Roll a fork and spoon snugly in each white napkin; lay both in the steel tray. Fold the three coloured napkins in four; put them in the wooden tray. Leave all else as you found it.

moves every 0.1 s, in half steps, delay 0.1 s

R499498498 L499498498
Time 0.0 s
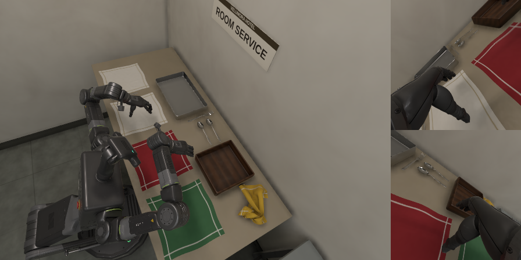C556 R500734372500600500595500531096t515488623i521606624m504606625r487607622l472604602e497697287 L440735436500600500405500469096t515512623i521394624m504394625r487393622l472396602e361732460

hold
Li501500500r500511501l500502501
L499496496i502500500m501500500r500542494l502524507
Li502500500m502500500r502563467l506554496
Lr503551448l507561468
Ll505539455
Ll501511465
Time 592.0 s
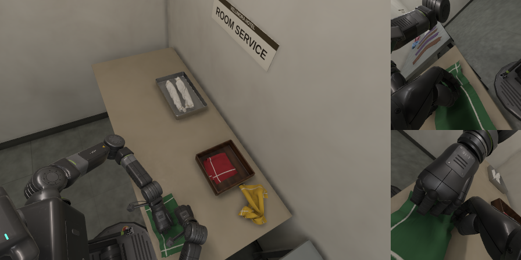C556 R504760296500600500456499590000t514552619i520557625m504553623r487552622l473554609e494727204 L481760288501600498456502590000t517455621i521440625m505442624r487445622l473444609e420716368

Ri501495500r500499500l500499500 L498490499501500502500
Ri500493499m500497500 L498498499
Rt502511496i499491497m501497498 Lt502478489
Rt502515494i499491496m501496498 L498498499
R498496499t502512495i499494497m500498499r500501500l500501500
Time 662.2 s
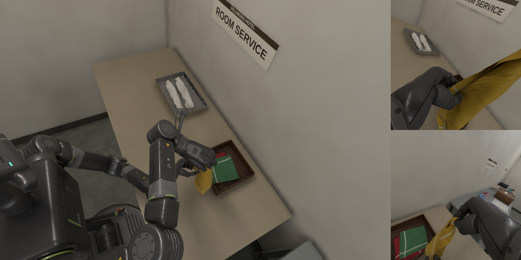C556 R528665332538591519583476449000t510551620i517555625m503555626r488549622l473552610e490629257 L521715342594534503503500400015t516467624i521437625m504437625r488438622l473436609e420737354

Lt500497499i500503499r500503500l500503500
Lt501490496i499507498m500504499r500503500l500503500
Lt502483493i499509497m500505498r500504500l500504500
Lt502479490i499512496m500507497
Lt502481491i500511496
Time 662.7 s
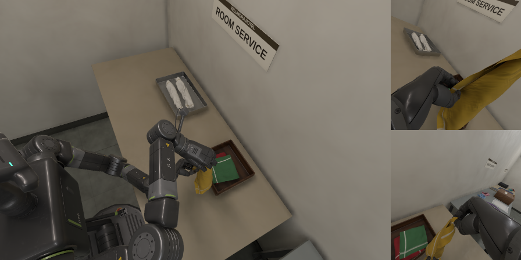C556 R528665332538591519583476449000t510551620i517555625m503555626r488549622l473552610e489629257 L521715342594534503503500400000t516456621i520444623m504442624r487443622l473441609e420737354

Li500512496m501506498
Lt503481490i500512495r500501500l500501500
Lt503480490i499513495m501507497r500502500l500502500
Li499514495m500508497
hold
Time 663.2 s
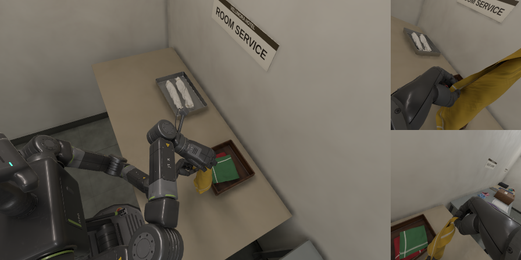C556 R528665332538591519583476449000t510551620i517555625m503555626r488549622l473552610e489629257 L521715342594534503503500400000t516454621i521444624m505443624r487445622l473443609e420737354

Lt502479489m500508497r500501500l500501500
Li499515494m500508497r500502500l499502500
hold
Lt502479489
Lm501506498l500501500
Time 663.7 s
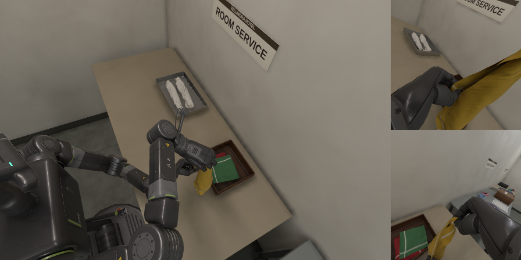C556 R528665332538591519583476449000t510551620i517555625m503555626r488549622l473552610e489629257 L521715342594534503503500400000t517453621i523445625m504447624r487448622l472446609e420737354

Lt502480489r500501500
hold
hold
hold
hold
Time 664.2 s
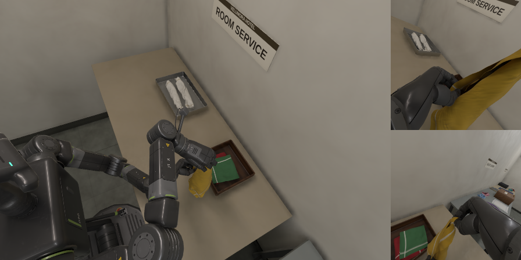C556 R528665332538591519583476449000t510551620i517555625m503555626r488549622l473552610e489629257 L521715342594534503503500400000t517452620i523444625m504448623r487449622l472447609e420737354

hold
hold
hold
hold
hold
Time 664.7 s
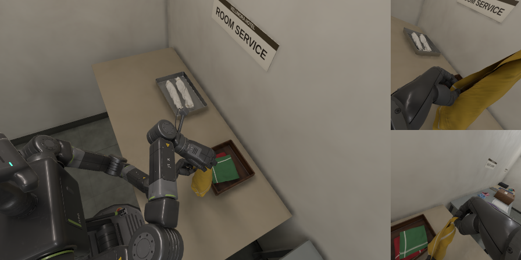C556 R528665332538591519583476449000t510551620i517555625m503555626r488549622l473552610e489629257 L521715342594534503503500400000t517452620i523444625m504448623r487449622l472447609e420737354

hold
hold
hold
hold
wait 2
R499498498498496499500 L497496505502502501500
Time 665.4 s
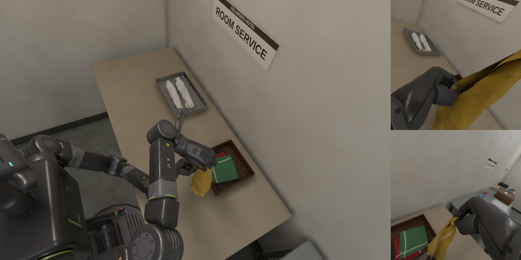C556 R528665332538591519583476449000t510551620i517555625m503555626r488549622l473552610e489629257 L521715342594534503503500400000t517452620i523444625m504448623r487449622l472447609e420737354

R501498496496492499500 L496494509505506505500
R502498493496488499500 L494492514508510508500
R504500491496484499500 L490490517511512511500
R505500488494480500500 L490490524516514514500
R505502488492478500500 L490488525517516516500
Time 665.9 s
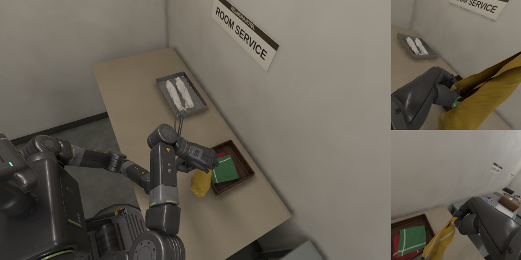C556 R529666330537591519587474459000t509551620i517555625m503555626r488549622l473552610e491629254 L520714345591541499495508400000t517452620i523444625m504448623r487449622l472447609e419736358

R505504488491478498500 L490486525517518516500t502480490
R505504488491478498500 L488486526517518516500e495480551
R505506488489478499500 L488484526517516516500i496516493l500501500
R505506488490476501500 L490484525517516516500t502480489i496517493m500505497r500501500
R505506488492476500500e506502467 L492482525517518518500
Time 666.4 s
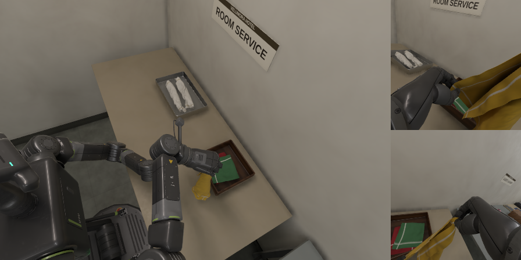C556 R531667327533593518593470480000t509551620i517554625m503556626r488549622l473552610e493630245 L517712352584555493478521405000t516451620i521443625m504448624r487449622l472447609e417732371

R506506490492478500500e504502468 L492482523517518518500
R506508490491478498500e505506472 L491480521517518516500m501505498
R506512490491476498500e507510471 L490480524517518516500
R504510491492476500500 L492478523517518516500
R504510493492478500500 L493478521519518516500i499518492
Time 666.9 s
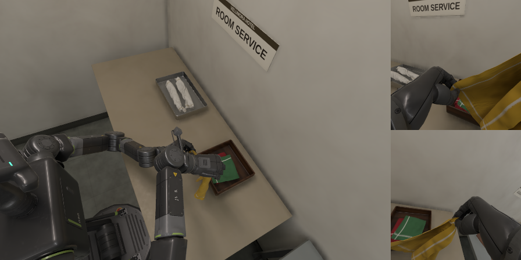C556 R533670325530594517595469503000t509551620i517554625m503556626r488549622l473552610e494632237 L515708358572568490459530414000t515451620i520443625m504448623r487450622l472448609e416725382

R504512493492478500500 L493478519519518516500
R502512493491476498500 L493478519517516516500
R502514493491476498500 L493476521517516516500
R502514493491478498500 L493476519517518518500
R503514495492478500500 L495476518517518518500
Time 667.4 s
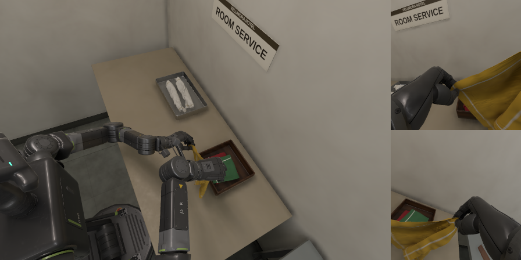C556 R534674323527595516592470525000t509551619i517554625m503556626r488549622l473552610e496635230 L513703363560580491442536427000t514451620i519443625m504448623r487450622l472448609e416716390

R501514496492476500500 L494476516517518516500
R501516496492476500500 L496476516517518516500
R501516498491478498500 L495474514517518516500
R501516498491478498500e501506487 L495474514517516516500
R499516498492478500500 L495474514517516516500
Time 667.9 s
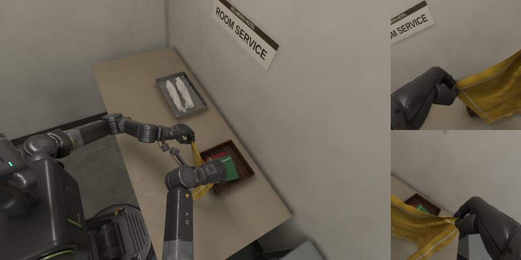C556 R535679322525596513584472546000t509551619i517553624m503556626r488549622l473552610e497639225 L512698368546589496425536444000t514450620i518443625m504448624r487450622l472448609e417707396

R499516498494482500500 L497474511517518518500
R500518500494486500500 L497472511517518518500e512454513
R498518501 L498474509517518516500e509456512
R499518502 L498474509517518516500t504481490
R497516503 L498476507516516514500
